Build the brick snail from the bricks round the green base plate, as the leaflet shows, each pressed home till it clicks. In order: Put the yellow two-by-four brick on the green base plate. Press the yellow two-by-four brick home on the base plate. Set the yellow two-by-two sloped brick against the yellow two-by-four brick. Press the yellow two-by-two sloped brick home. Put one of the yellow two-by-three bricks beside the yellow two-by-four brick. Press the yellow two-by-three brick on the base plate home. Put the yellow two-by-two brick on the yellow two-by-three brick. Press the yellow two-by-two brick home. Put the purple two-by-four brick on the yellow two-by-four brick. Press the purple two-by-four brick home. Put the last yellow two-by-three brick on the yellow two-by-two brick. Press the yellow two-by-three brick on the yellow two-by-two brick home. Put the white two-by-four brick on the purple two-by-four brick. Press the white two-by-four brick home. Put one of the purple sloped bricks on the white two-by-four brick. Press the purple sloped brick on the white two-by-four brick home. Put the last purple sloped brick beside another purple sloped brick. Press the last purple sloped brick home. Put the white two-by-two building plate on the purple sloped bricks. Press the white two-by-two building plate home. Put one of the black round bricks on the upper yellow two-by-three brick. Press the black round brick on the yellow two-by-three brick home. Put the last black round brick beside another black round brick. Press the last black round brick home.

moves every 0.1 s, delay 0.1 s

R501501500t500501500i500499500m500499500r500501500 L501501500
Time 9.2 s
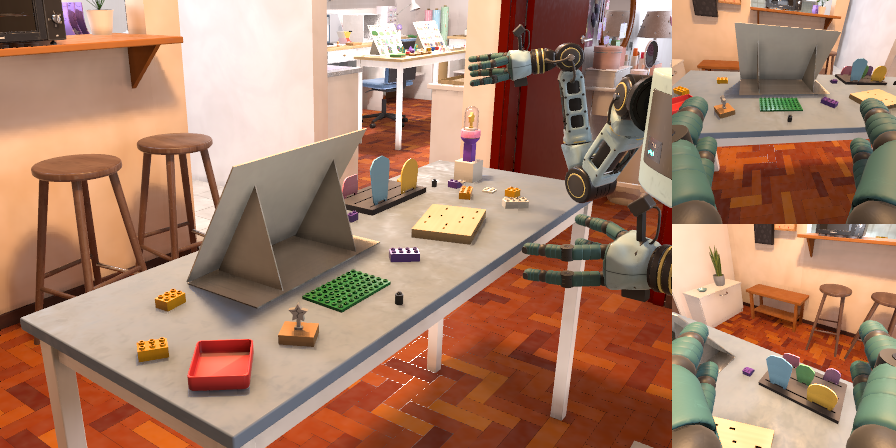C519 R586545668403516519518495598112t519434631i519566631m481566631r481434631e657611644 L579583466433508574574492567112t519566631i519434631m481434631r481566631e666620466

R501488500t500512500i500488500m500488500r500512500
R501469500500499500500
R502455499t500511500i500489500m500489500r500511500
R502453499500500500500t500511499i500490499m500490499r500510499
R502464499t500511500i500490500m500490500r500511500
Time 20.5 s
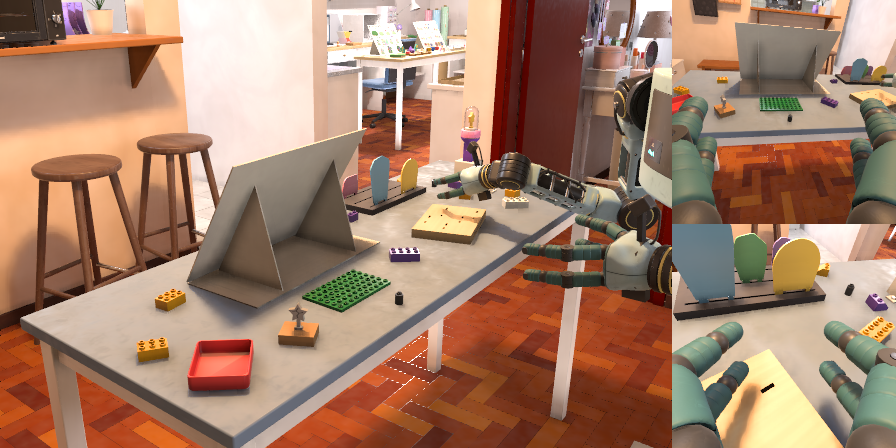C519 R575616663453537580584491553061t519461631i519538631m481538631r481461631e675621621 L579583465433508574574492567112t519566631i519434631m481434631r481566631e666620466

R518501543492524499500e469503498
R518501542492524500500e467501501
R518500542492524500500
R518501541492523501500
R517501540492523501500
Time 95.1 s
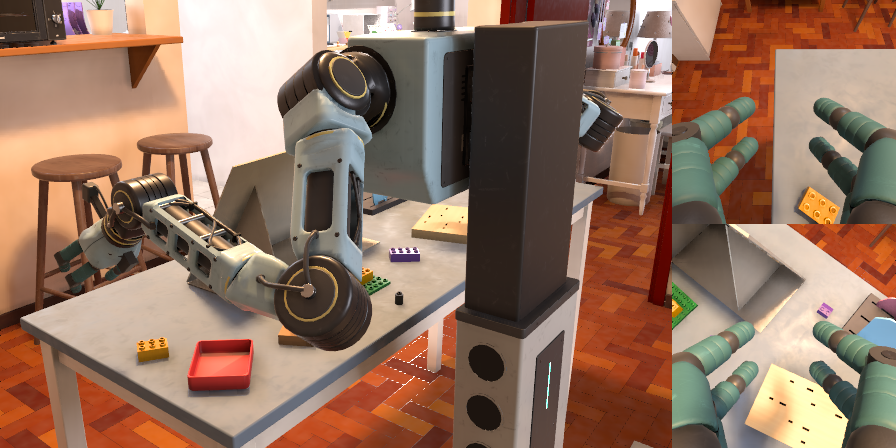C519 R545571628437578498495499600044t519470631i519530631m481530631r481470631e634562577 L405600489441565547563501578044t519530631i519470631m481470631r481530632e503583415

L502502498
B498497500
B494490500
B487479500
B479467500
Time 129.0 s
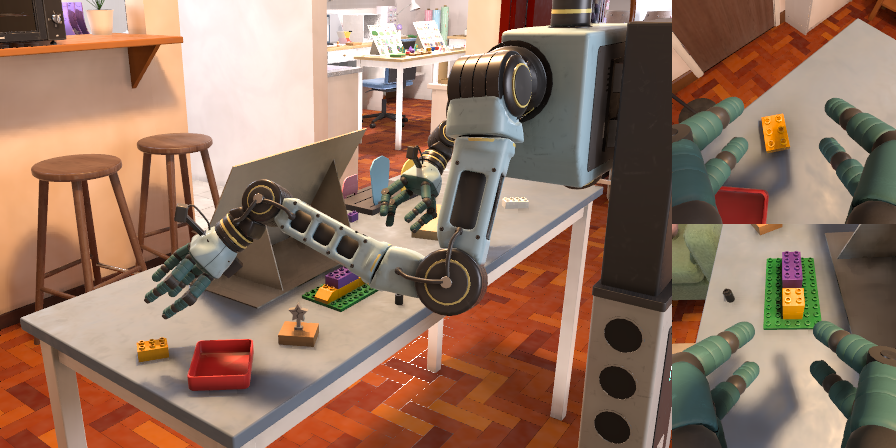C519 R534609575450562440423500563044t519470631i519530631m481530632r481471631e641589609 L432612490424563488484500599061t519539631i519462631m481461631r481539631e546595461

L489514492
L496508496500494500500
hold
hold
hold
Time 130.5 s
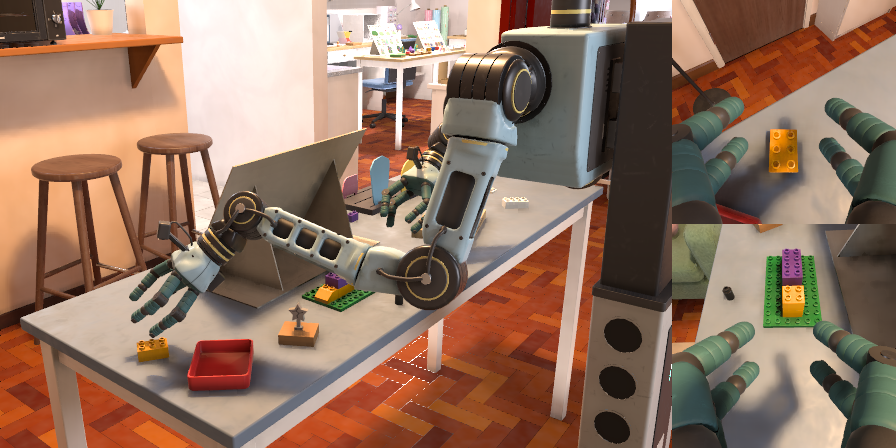C519 R534610576451563440422500563044t519470631i519530631m481530632r481471631e641589609 L426617486426563475468501595061t519539631i519462631m481461631r481539631e541596467

L503532497t500488500i500512500m500513500r500488500
L503537497t500488500i500512500r500488500
L502530498t500488500i500512500m500512500r500488500
L503518499501500500500t500497499i500506499m500505499r500495499
L503510499t500487497i500520494m500520495r500480494
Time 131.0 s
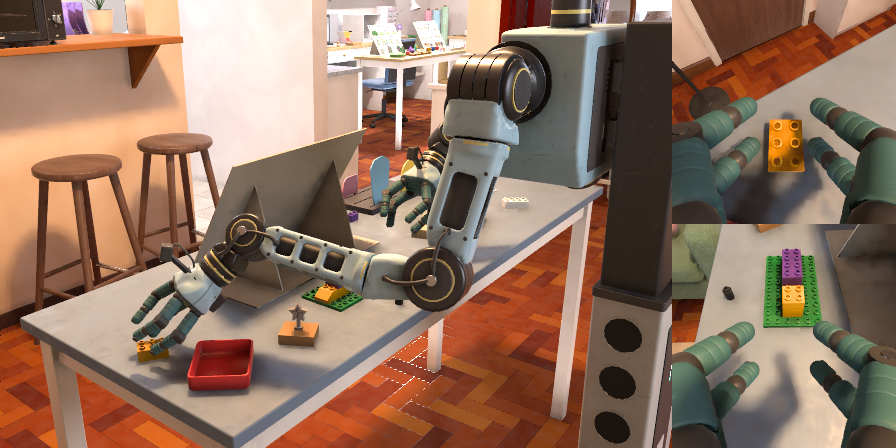C519 R534610576451563440423500563044t519470631i519530631m481530632r481471631e641589609 L426627486426562476469500595037t519526631i519473631m481473631r481527631e543596468

Lt500497500i500505499m500504500r500495499
Lt500488496i500518493m500518494r500481493
Lt500483492i500525487m500531485r500468485
Lt500504502i500493503m500500501r500499501
hold
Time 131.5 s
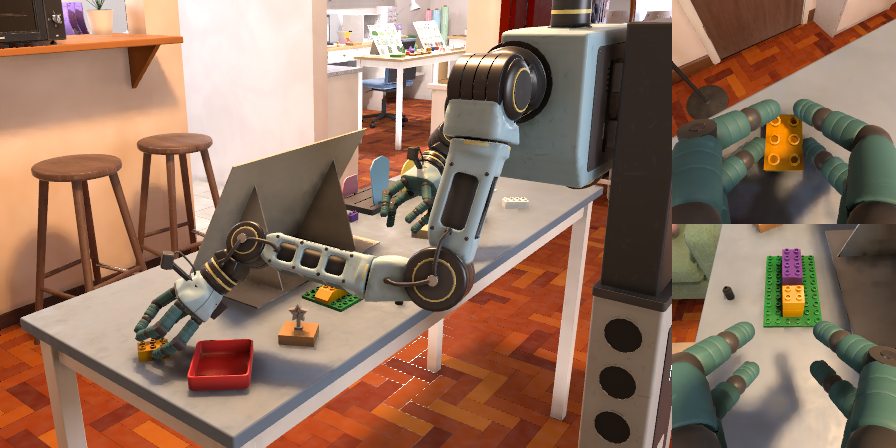C519 R534610576451563440423500563044t519470631i519530631m481530632r481471631e641589609 L426629486426563476469499595000t519511626i519494625m481479630r481521630e544597468

hold
Lr500498501
Lm500502500
Lm500503500r500497500
hold
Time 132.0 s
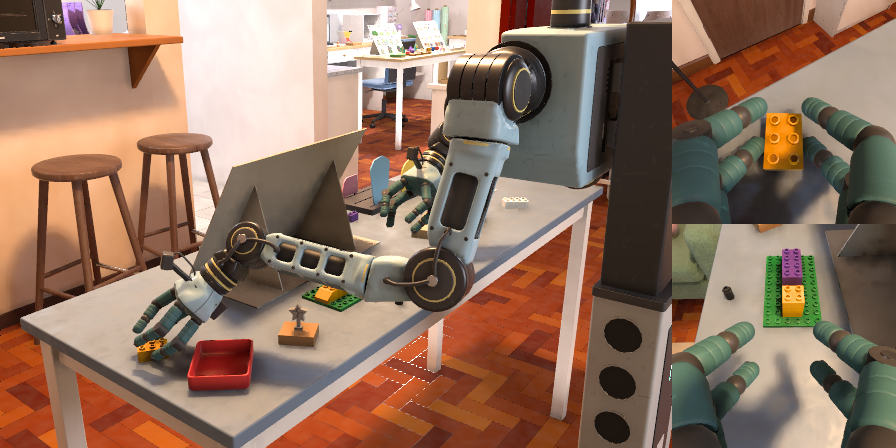C519 R534610576451563440423500563044t519470631i519530631m481530632r481471631e641589609 L426629486426563476469499595026t519521631i519479631m481477632r481523632e544597468

R508499506 L502498499r500497499
R517495518 L502492499m500504500
R527494529 L502484499m500504499r500496499
R532496536 L503475499e478494509
R533502536 L508473503500504500500r500496499
R530507533 L517479510500511500500m500504499
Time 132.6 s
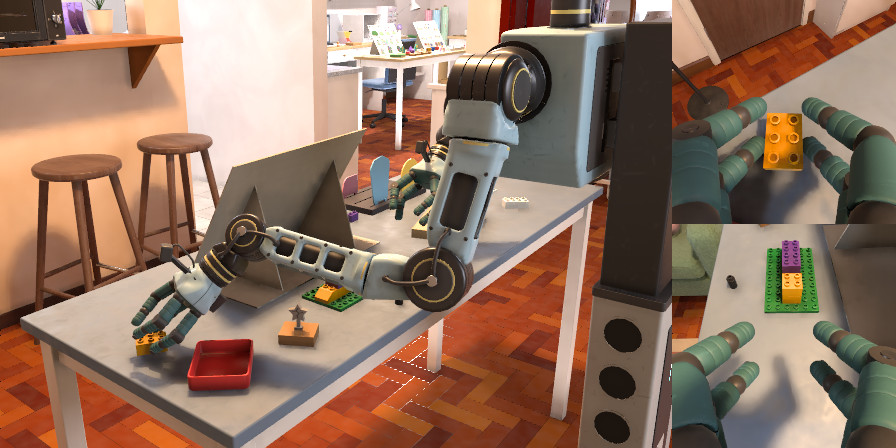C519 R541608584451563440423500563044t519470631i519530631m481530632r481471631e648586612 L426624486426563476469499595026t519521631i519479631m481478632r481522632e543596468

R523509524 L526487516500518500500m500505498r500496498
R514507514 L531491520501522500500r500495498
L532493521501523500500
L532494522501524500500e501495482
L532494522501524500500e498493480
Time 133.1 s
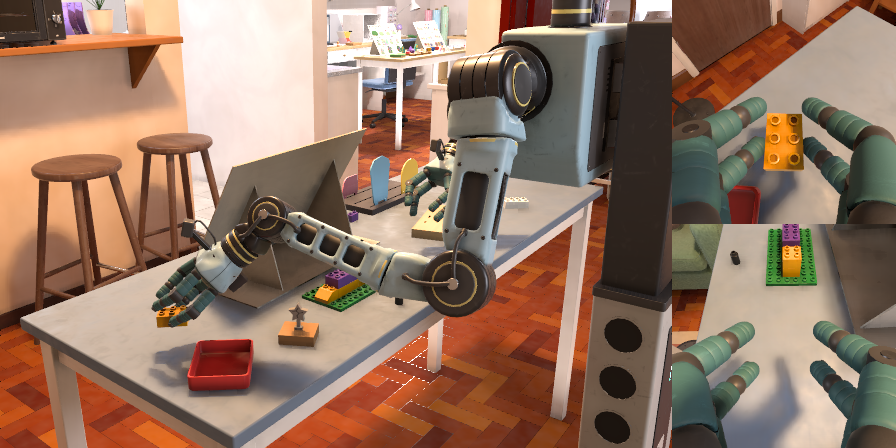C519 R548609593451562439422500563044t519470631i519530631m481530632r481471631e656582614 L435617493422563494492500600026t519521631i519479631m481478631r481522631e551596459

L532494522500524500500m500505499e495491480
L532494521501524500500r500494498
L532495521501524500500m500506499
L532495520501524500500
L532496520501524499500
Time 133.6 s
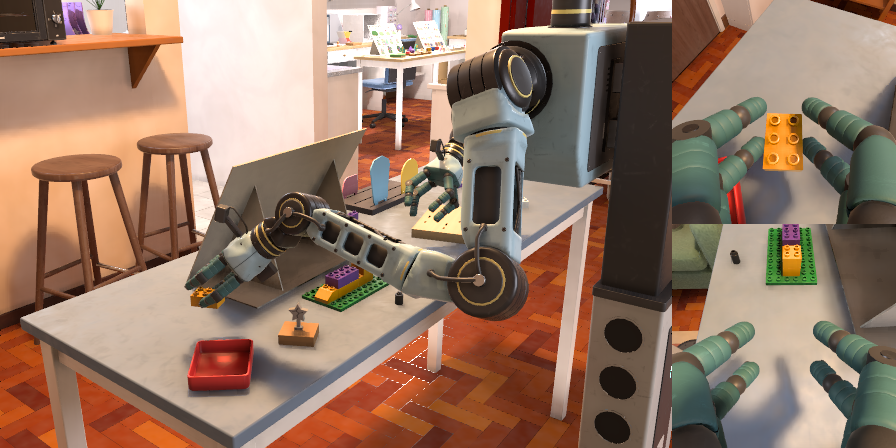C519 R548610593451563440422500563044t519470631i519530631m481530632r481471631e656582614 L448614504424562520526500597026t519521631i519479631m481478631r481522631e557591446

L532496520501524499500m500507498
L532496520501524499500r500494499e476485483
L532496520501524500500e472483484
L532497520501524500500r500493499
L532498520501524500500m500507498
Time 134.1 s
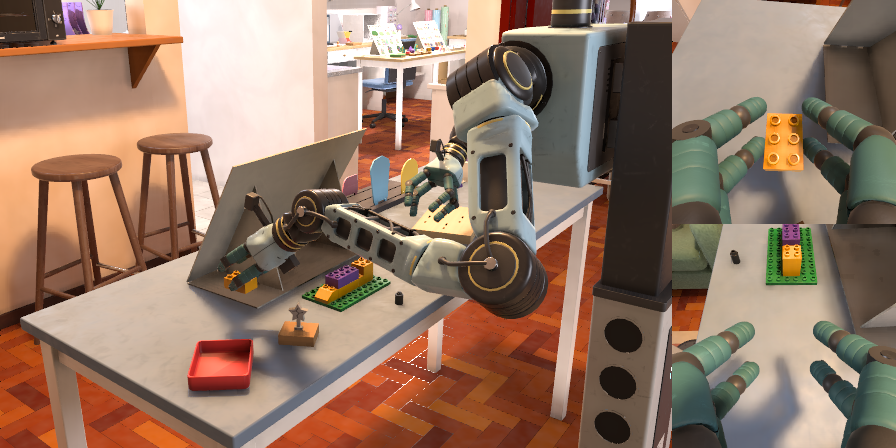C519 R548610593451563440422500563044t519470631i519530631m481530632r481471631e656582614 L460611513436562544556500583026t519521631i519479631m481478631r481522631e558582435

L531498519501524499500
L531498519501524499500
L531498519501524499500r500492498
L532498519501524499500
L532498519501525499500
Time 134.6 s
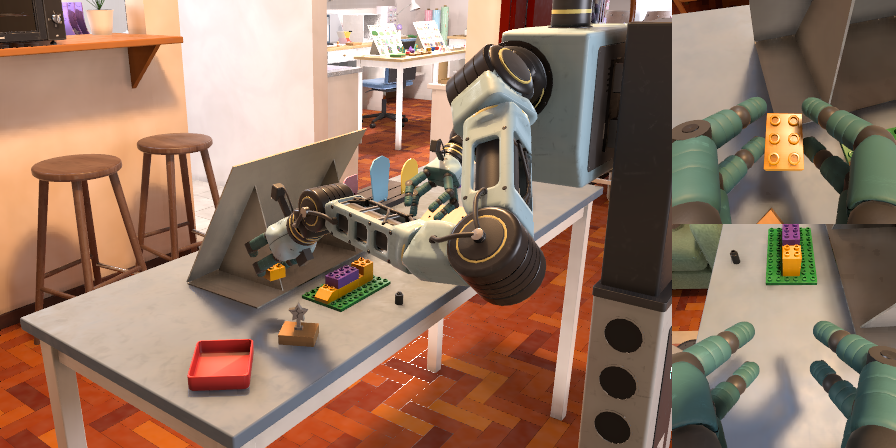C519 R548610593451563440422500563044t519470631i519530631m481530632r481471631e656582614 L473609523454562563581500559026t519521631i519479631m481478631r481522632e553572426

L531499519501525499500m500508498
L530499519501525500500
L531500519501524499500r500491497
L533502517501524499500
L534504515500524498500e457497518
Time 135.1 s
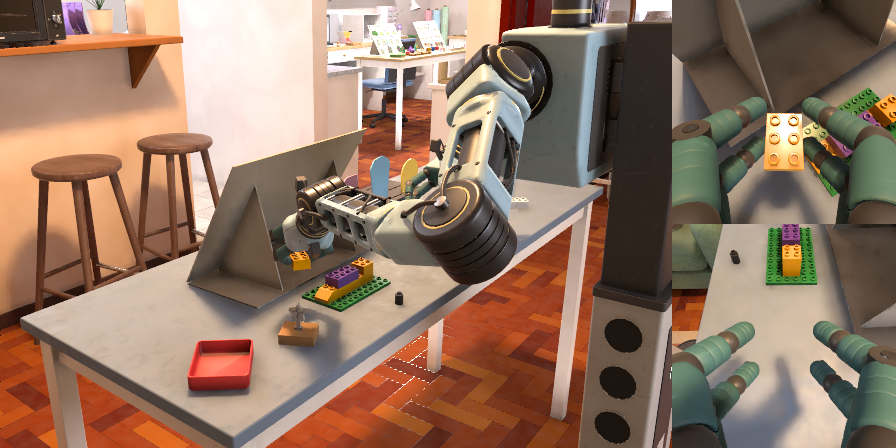C519 R548610593451563440422500563044t519470631i519530631m481530632r481471631e656582614 L485609533478563575596500528026t519521631i519479631m481478631r481522631e542563423

L533505513500524498500
L532506512499524498500
L530506513500523499500
L526504515500523500500
L526504516500523500500
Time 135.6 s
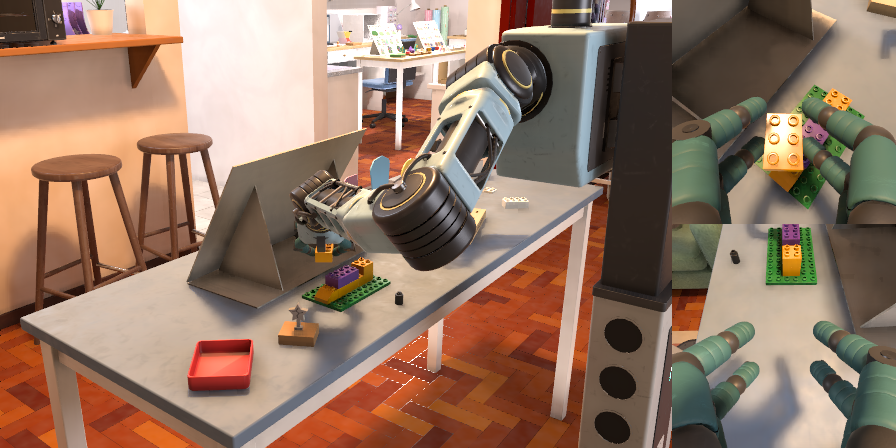C519 R548610593451563440422500563044t519470631i519530631m481530632r481471631e656582614 L496609542505563578600499494026t519521631i519479631m481478631r481522631e531561426

L526504517500523500500m500509497r500491497e474530540
L526504518501523500500e477533544
L525505519501524501500
L525507520501524501500
L524507519500523501500
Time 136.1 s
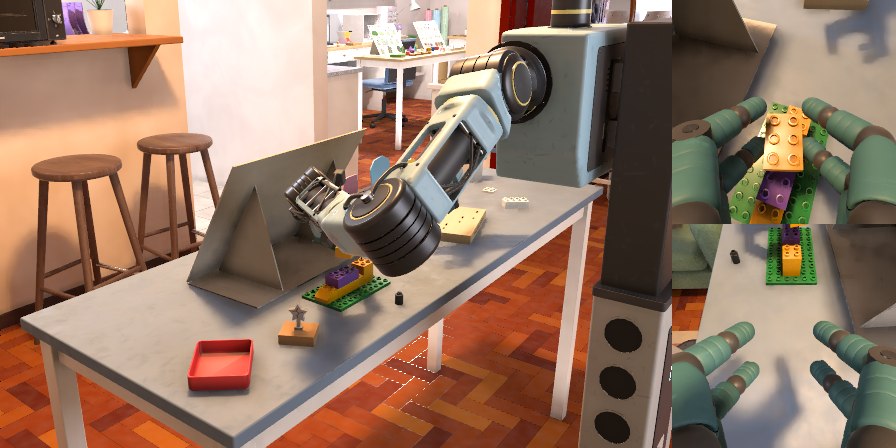C519 R548610593451563440422500563044t519470631i519530631m481530632r481471631e656582614 L507611551530562572592499462026t519521631i519479631m481478631r481521631e523567436

L523506517500520500500m500510498
L517505512500515500500
L510503506r500490498
Lm500510497
hold
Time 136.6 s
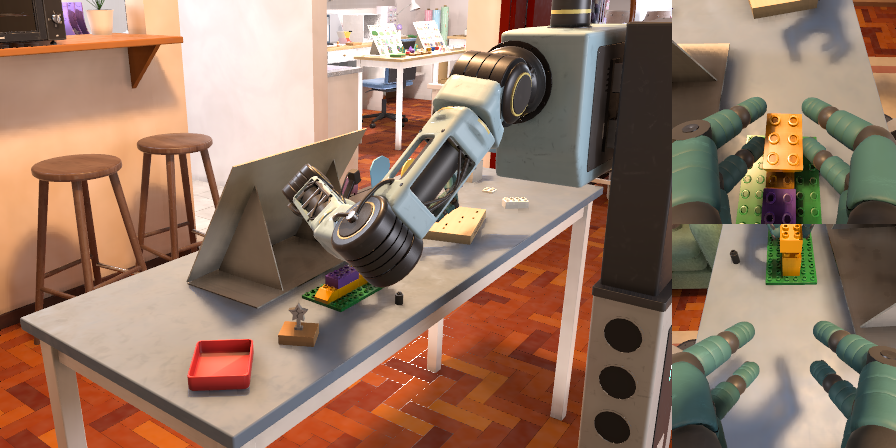C519 R548610593451563440422500563044t519470631i519530631m481530632r481471631e656582614 L516613558549562561579500438026t519521631i519479631m481478631r481521631e520575448

hold
Lm500510497r500490497
hold
L500502497
L499502497
hold
Lr500489497
L500501497m500511497
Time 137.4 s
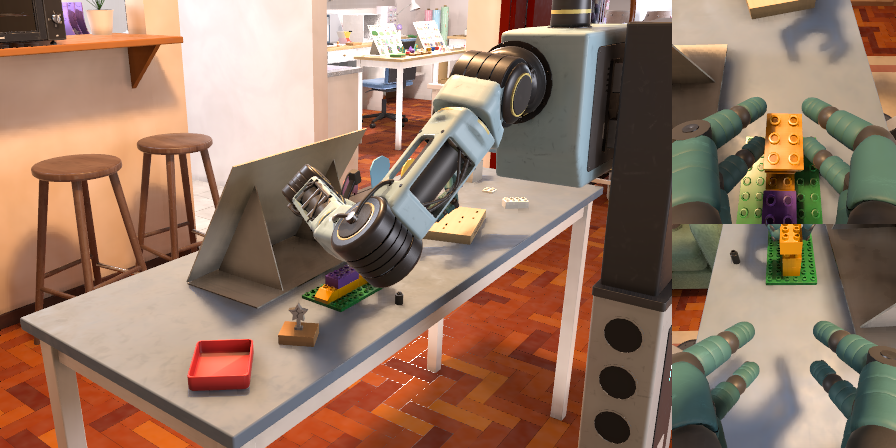C519 R548610593451563440422500563044t519470631i519530631m481530632r481471631e656582614 L516613558549562561578500438026t519521631i519479631m481479631r481522631e520575448

hold
Lm500511496r500489496
L500502497
L500506498
L499510499
L499511499
L500510499
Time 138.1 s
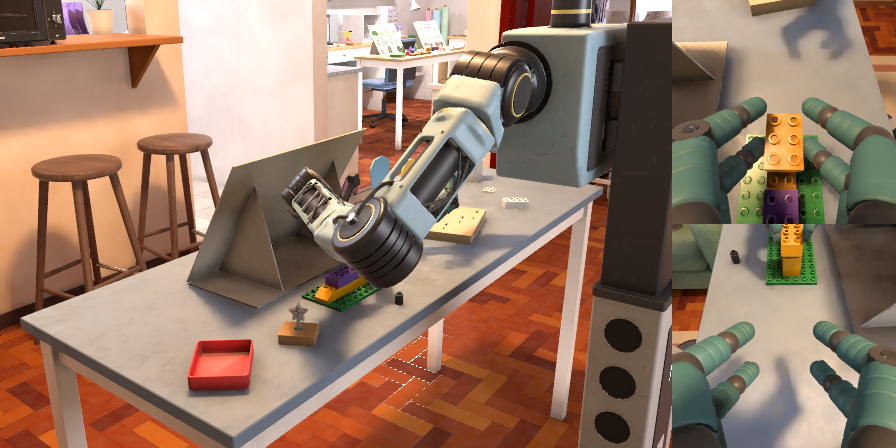C519 R548610593451563440422500563044t519470631i519530631m481530632r481471631e656582614 L515615558549562561578500438026t519521631i519479631m481479631r481522631e520576448

hold
Lr500488497
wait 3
Lm500512497
Lr500488496
hold
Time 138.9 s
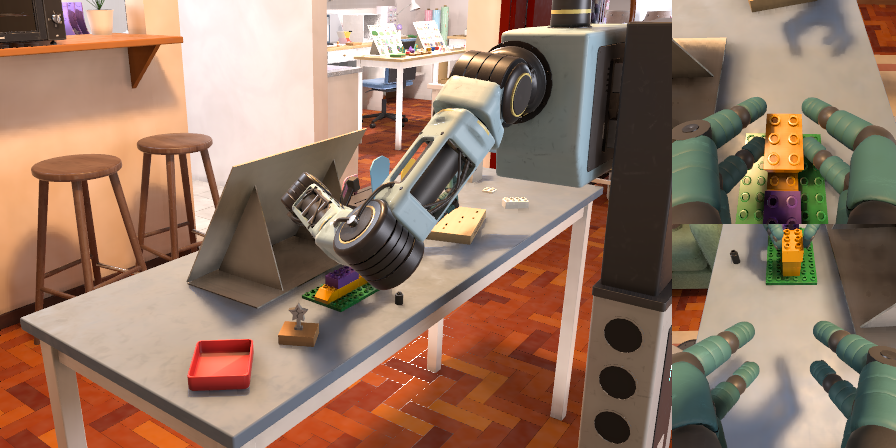C519 R548610593451563440422500563044t519470631i519530631m481530632r481471631e656582614 L515616558549562561578500438026t519521631i519479631m481479631r481522631e521577449

hold
hold
L500502498501500500500
hold
L501503498
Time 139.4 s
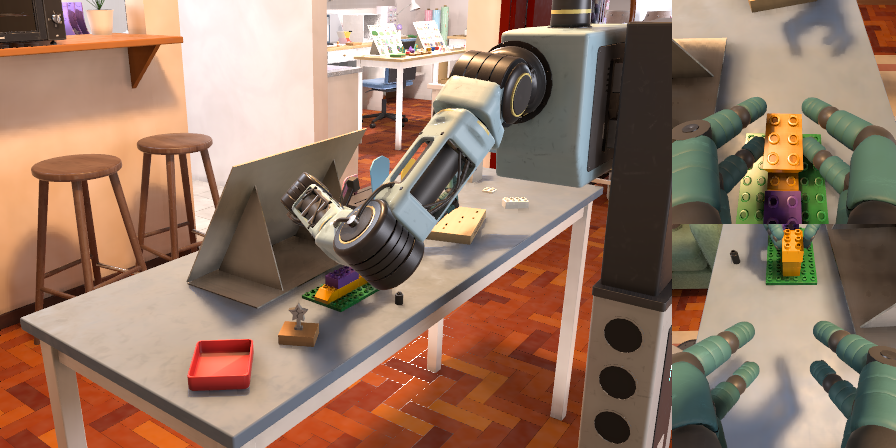C519 R548610593451563440422500563044t519470631i519530631m481530632r481471631e656582614 L515617558549562561578500438026t519521631i519479631m481478631r481521631e521577449

L501505498
L501506497500499500500m500513496r500488496
hold
hold
hold
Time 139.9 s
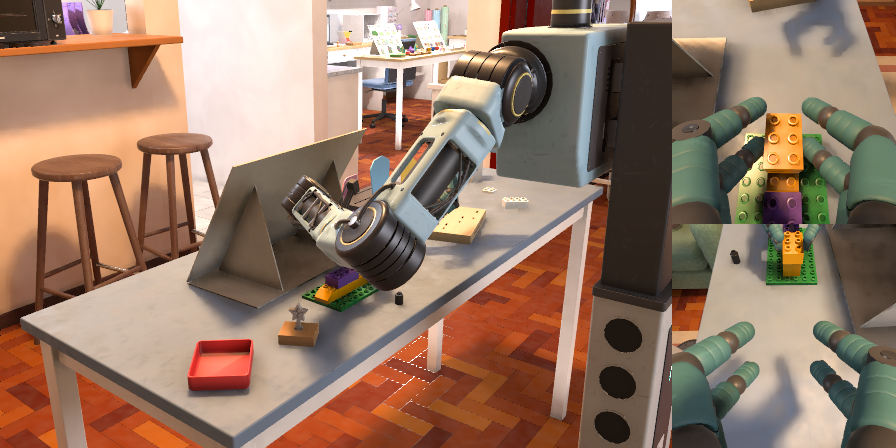C519 R548610593451563440422500563044t519470631i519530631m481530632r481471631e656582614 L515617558549561562578500438026t519521631i519479631m481478631r481521631e521577449

Lt500509500i500491500m500503497r500498498
Lm500502498r500499498
Lm500500498r500501498
Lm500499499r500502499
Lm500498500r500503500
Lm500497500r500503501
Lm500495501r500505501
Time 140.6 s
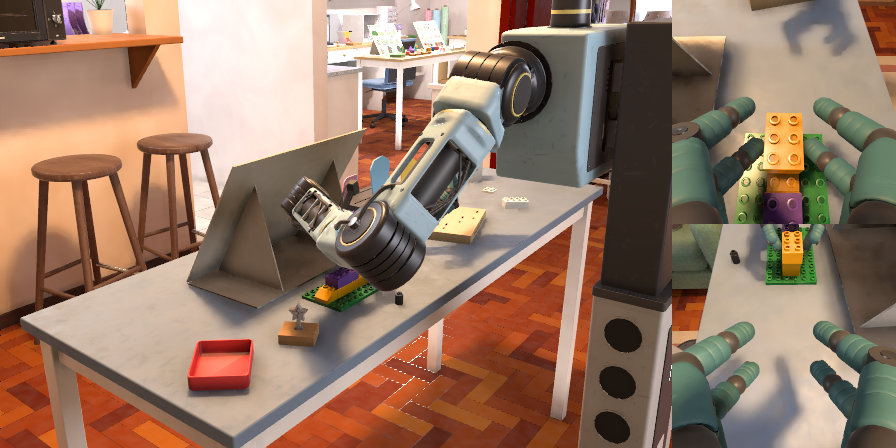C519 R548610593451563440422500563044t519470631i519530631m481530632r481471631e656582614 L515618558549561562578500438044t519530631i519470631m481476630r481524630e521577449

Lm500495502r500505502
Lm500496501r500504501
hold
hold
L500489498m500499500
L499478498
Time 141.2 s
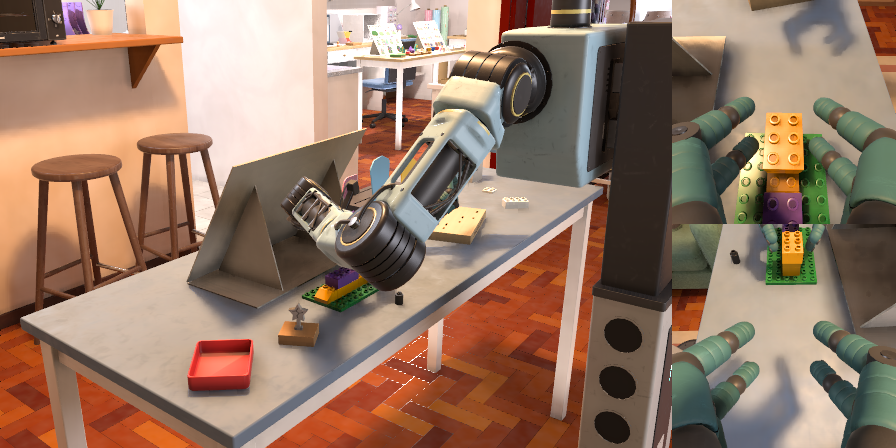C519 R548610593451563440422500563044t519470631i519530631m481530632r481471631e656582614 L515618558549561562578500438044t519530631i519470631m481471631r481530631e521577449

L495476500
L490482502
L484492505
L481498507
L485504505
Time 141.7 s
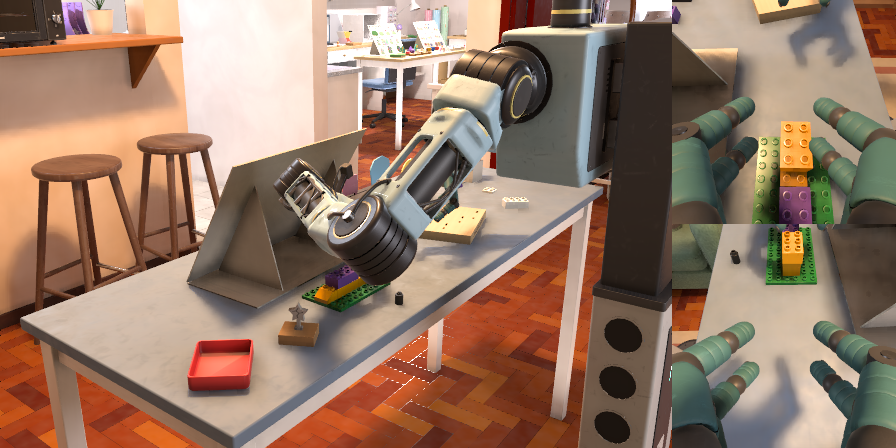C519 R548610593451563440422500563044t519470631i519530631m481530632r481471631e656582614 L511610560549561562578500438044t519530631i519470631m481470631r481530631e519576450

L492508502
L498515499
L501520498
L501517497
L501510497
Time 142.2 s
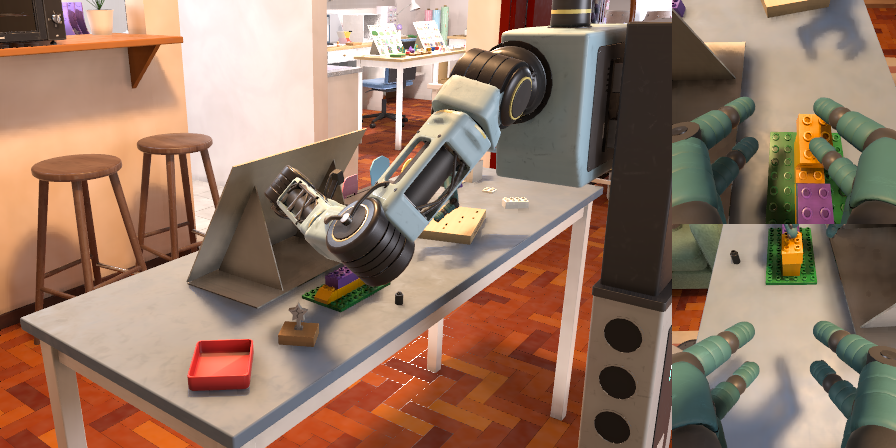C519 R548609593451563440422500563044t519470631i519530631m481530632r481471631e656582614 L508614561550561562578500438044t519530631i519470631m481470631r481529631e518577454

L500501497
L501493496r500503501
R501502500 L506483492
L513475487
L513480487
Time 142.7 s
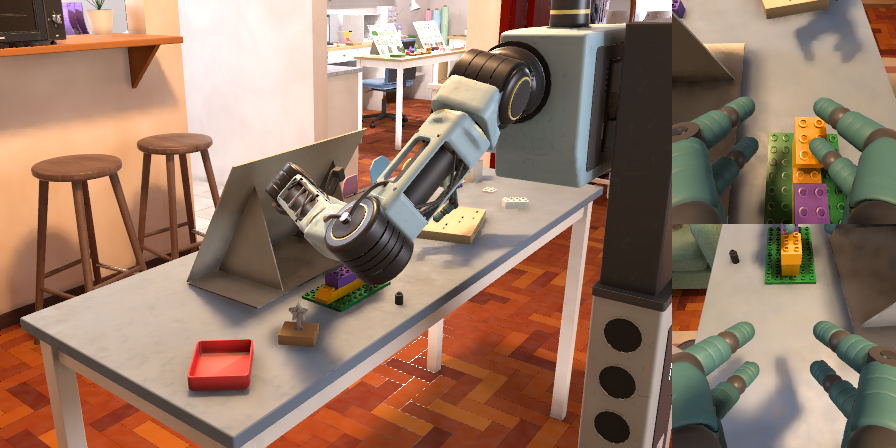C519 R548610593451563439422500563044t519470631i519530631m481530632r481471631e656582614 L509611561549562561578499438044t519530631i519470631m481470631r481530631e518577453

hold
Lr500499500
hold
hold
hold
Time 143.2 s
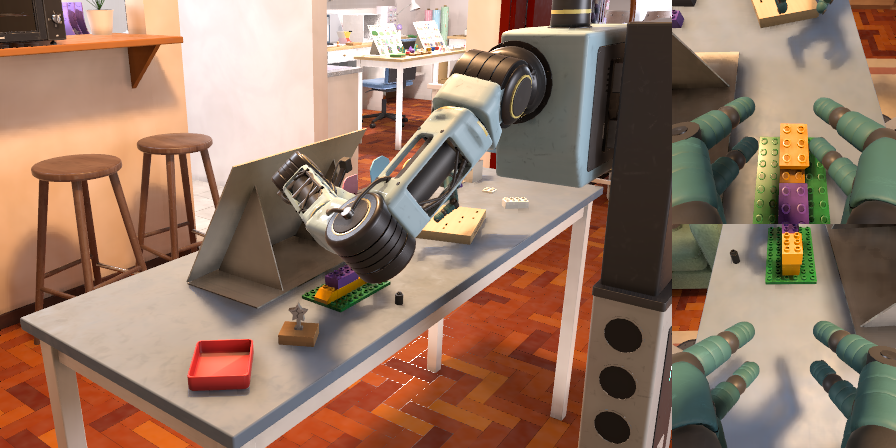C519 R548610593451563440422500563044t519470631i519530631m481530632r481471631e656582614 L512607559549562562578500438044t519530631i519470631m481470631r481530631e518574449

R518498517500505500500t500491500i500508500m500508500r500491501 L501497497
R533495534500510500500 L502491498
R546494548500514500500t500493500r500492500 L507476502
R550494551500515500500 L514461507499500501500
R550496551500515500500 L519451511498501502500
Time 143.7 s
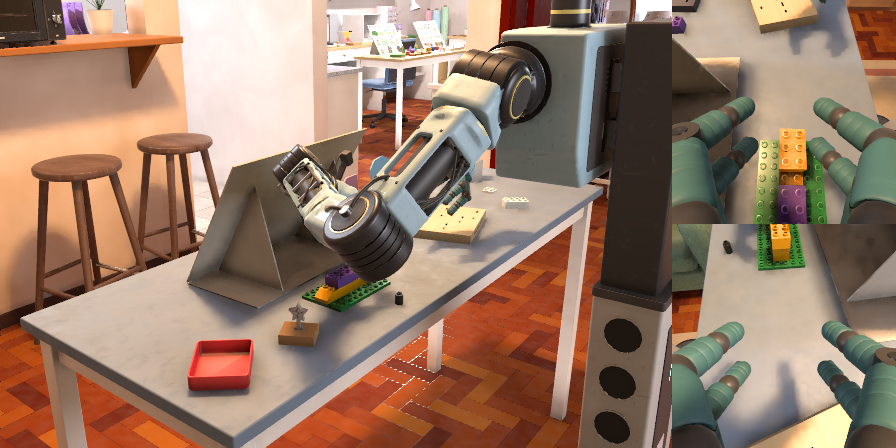C519 R557608604445563445429500571059t519462631i519537631m481537632r481462631e666577614 L513602559549561562578500438044t519530631i519470631m481470631r481530631e517574449

R549497551500515500500e519489493 L521448512
R548499550500514500500i500501500e513495491 L522447513498501501500
R548500549500514501500e508499491 L523447514498501501500
R548503548499514500500e505500495 L524448515498501501500
R547504548499515501500e501501499 L525448516498501502500
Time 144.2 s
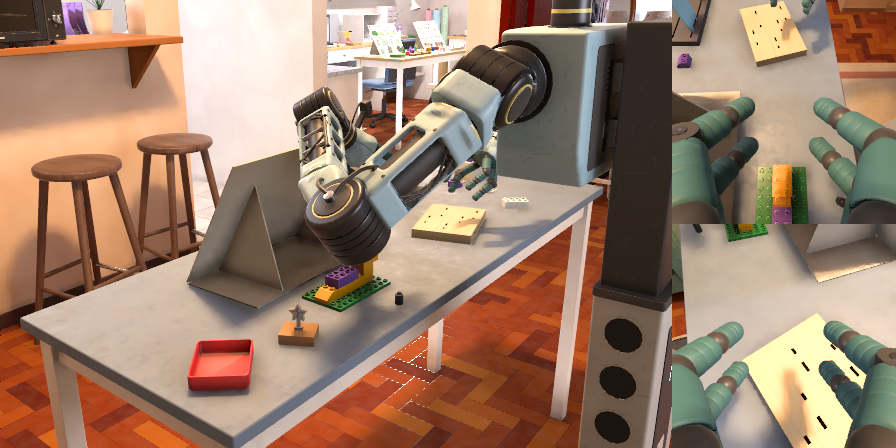C519 R576606627435563458445500584060t519461631i519538631m481538632r481461631e682569607 L522580566549565558577499436044t519530631i519470631m481470631r481530631e511571457

R546505549499515501500 L527449517498501502500
R546506549500514501500 L528450518498502502500
R545508549500514500500 L530452519498502502500
R545510549500514500500 L531454520498502502500
R544512549500515500500 L530459519
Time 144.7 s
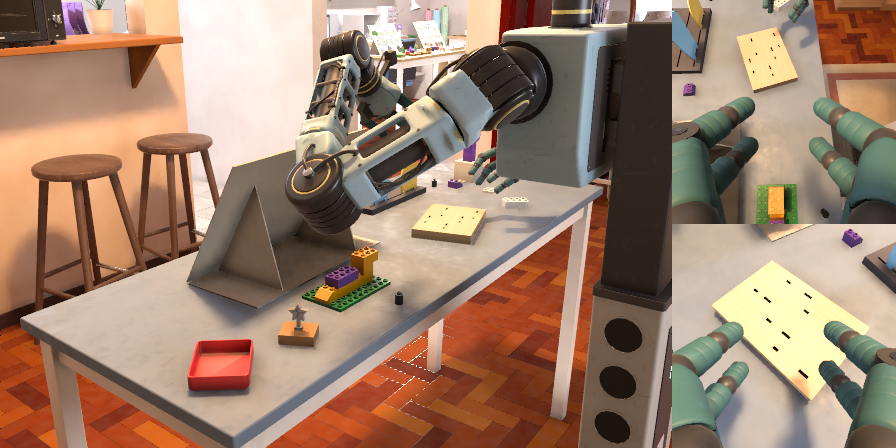C519 R595609649427563472464500593061t519461631i519538631m481538632r481461631e686569600 L533559574548569555576499435044t519530631i519470631m481470631r481530631e503567476

R544513548500515500500e487498525 L527466517499501501500
R544514547500514500500e485497528 L519478511499501501500
R543516546500514500500e483496531
R539515541500513500500 L504496500
R533514535500511500500
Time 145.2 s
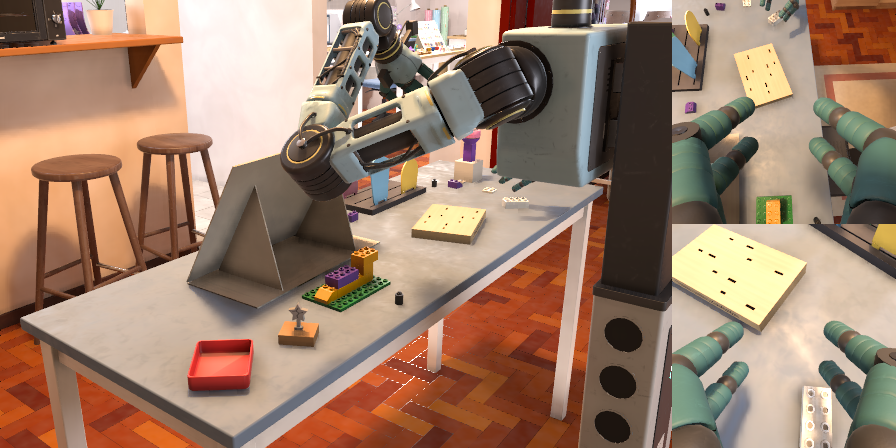C519 R613614671423562487484501599061t519461631i519538631m481538632r481461631e685569602 L541548580547571552575499434044t519530631i519470631m481470631r481530631e500559493

R521510521500508500500
R511506509
hold
hold
hold
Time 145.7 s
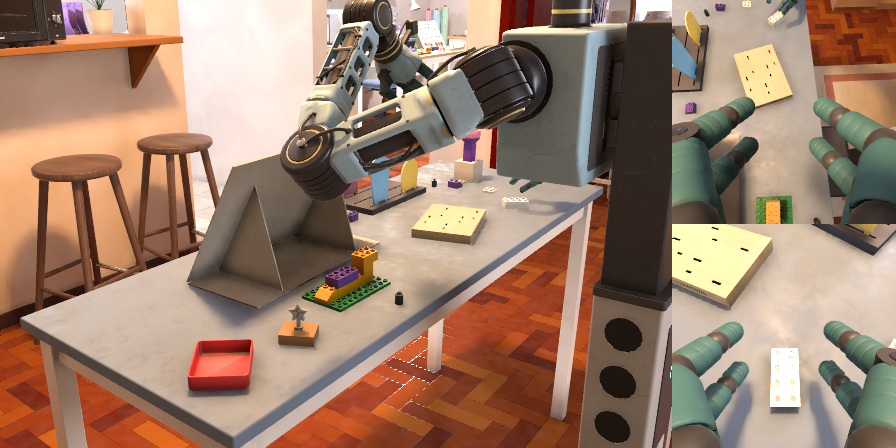C519 R620618680422563493492501600061t519461631i519538631m481538632r481461631e683569605 L541548580548571552575499434044t519530631i519470631m481470631r481530631e500559494

R499500496500500500500
R498508496t500512500i500488500m500489500r500512500
R498522496501500500500
R498531496t500512500i500488500m500488500r500512500
R498530495t500502499i500498499m500497499r500502499
R499521495t500509498i500486496m500485496r500513497
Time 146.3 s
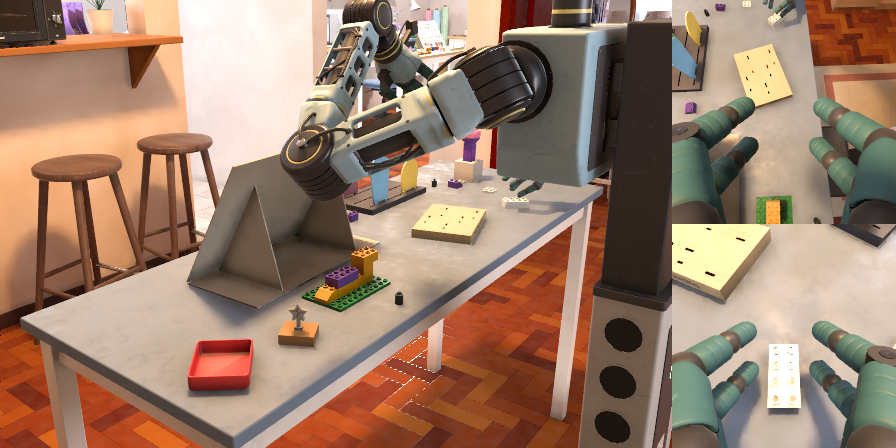C519 R620623680423563494492500600039t519473631i519528632m481528632r481472631e681570606 L541548580548571552575499434044t519530631i519470631m481470631r481530631e500559494

R499512495t500505500i500494500m500494500r500505500
R500506496
Rt500503499i500494499m500492498r500508499
Rt500513495i500480492m500477491r500523492
Rt500499500i500501500m500499499r500502500
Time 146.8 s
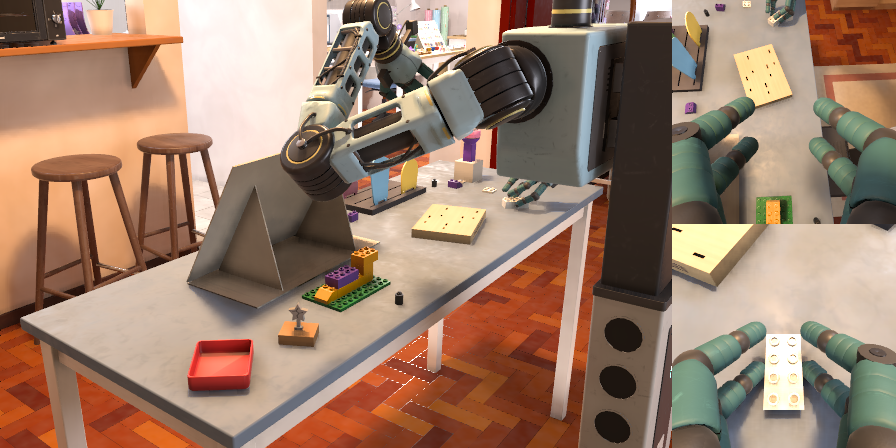C519 R620629680423563494492500600024t519479631i519520631m481522631r481477631e679572607 L541548580548571552575499434044t519530631i519470631m481470631r481530631e500559493

Rt500496502i500507502m500500501r500502500
hold
Rm500499500r500503500
hold
Rm500498499r500504500
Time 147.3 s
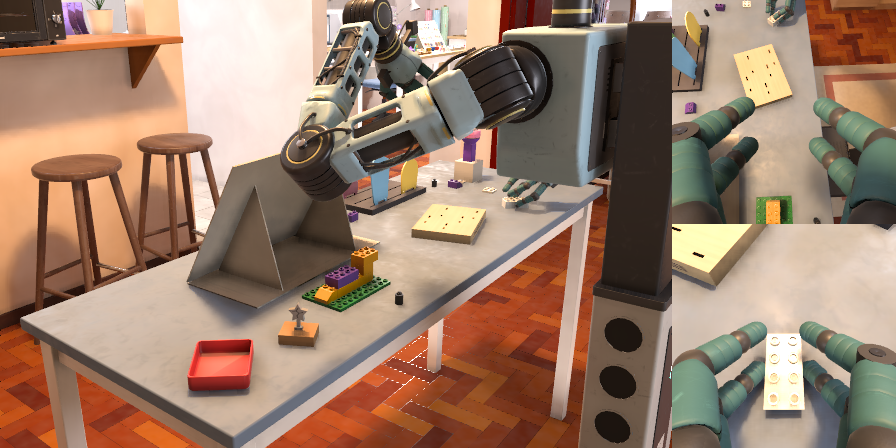C519 R620629680423563494492500600025t519479631i519521631m481523632r481477631e679572607 L541548580548571552575499434044t519530631i519470631m481470631r481530631e500559494

Rm500497499
hold
Rr500504499
R499500495m500496499
R498499494
Rr500504499
Rm500495499
hold
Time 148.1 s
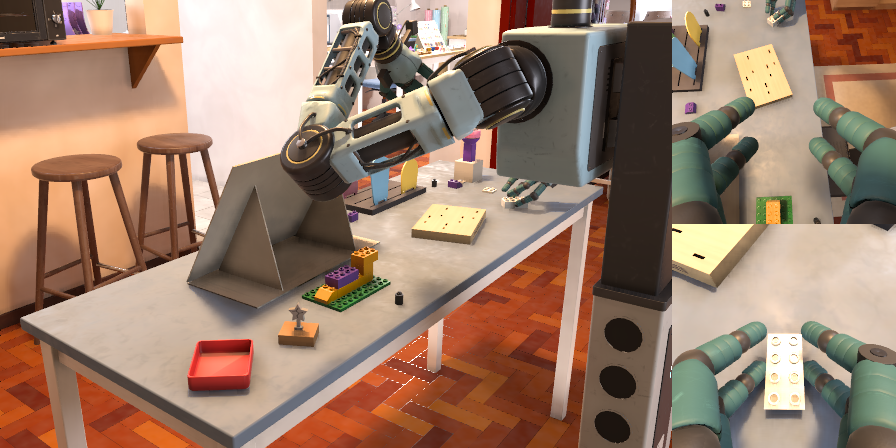C519 R619628680423563494492500600025t519479631i519521631m481523631r481478632e680572606 L541548580548571552575499434044t519530631i519470631m481470631r481530631e500559494

Rr500505498
Rm500494499
L501497498
R500495495 L501479498
R499489495m500494498 L500457499
R499480495 L500445499
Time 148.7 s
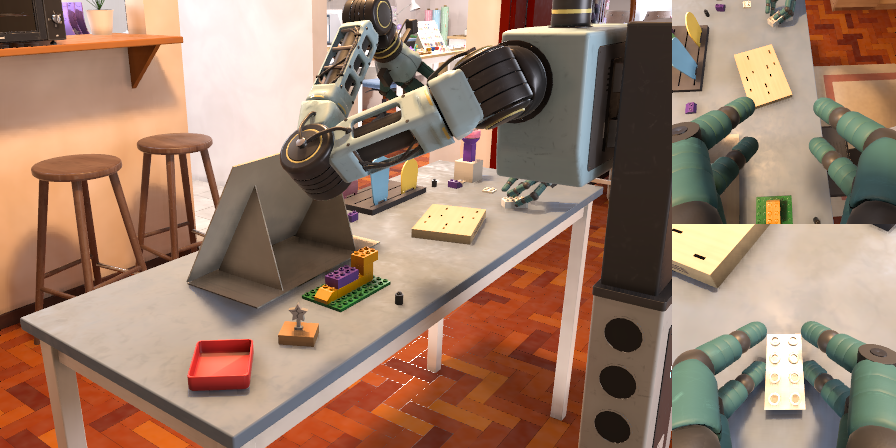C519 R619628680423563494492500600025t519479631i519521631m481522632r481478631e680572606 L541547580548571552575499434044t519530631i519470631m481470631r481530631e500559494

R498473494m500494498 L501446499
R486474483499497500500m500494498r500506498 L502462498
R471480468499495500500e499497506 L501479498
R459486456499493500500m500493498e498499504
R455487450499492501500e497500505
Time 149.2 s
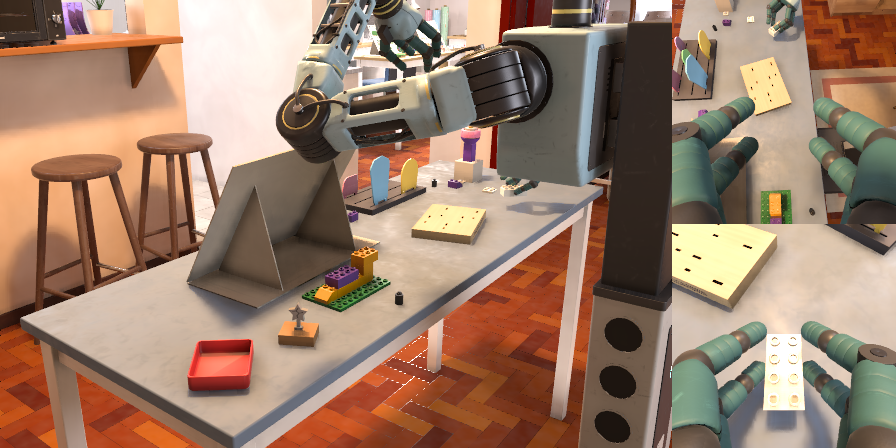C519 R616619676424564493490500600025t519479631i519521631m481522631r481478631e684570603 L541529580547571552575499434044t519530631i519470631m481470631r481530631e498547502

R454486449499491501500r500507499e494500509
R455485449499491501500e493500513
R456485448499491501500e491499517
R456484448499491502500
R456483447499491502500r500508498
